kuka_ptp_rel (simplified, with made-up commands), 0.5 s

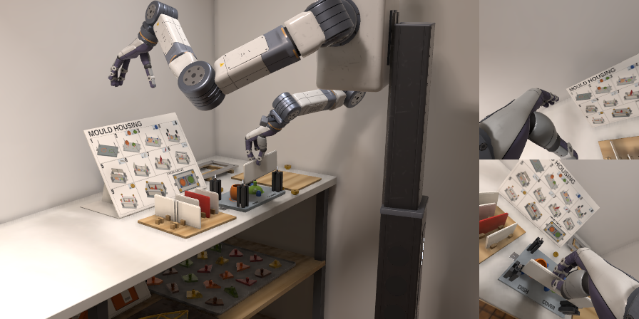R joints 15 42 -64 122 -8 -87 82, 386 -174 149, 1 -8 -100, 97 -25 3, 0, tips 16 41 124, 24 55 125, 7 55 125, -10 43 56, -22 42 51. L joints 59 16 -39 87 27 -94 34, 671 101 427, 0 0 -100, -100 5 0, 96, tips 15 12 123, 21 -106 124, 4 -106 125, -13 -107 122, -28 -104 102. Torso joints 916. Base. Camera -283 1721 666, 35 -90 -25, -93 -36 0

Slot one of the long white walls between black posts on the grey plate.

R: PTP_REL {A1 -0.37, A2 -0.74, A3 -0.15, A4 -1.37, A5 -0.65, A6 0.96, A7 0.46}
L: PTP_REL {A1 -0.03, A2 0.06, A3 0.04, A4 0.02, A5 0.04, A6 0.03, A7 -0.04}
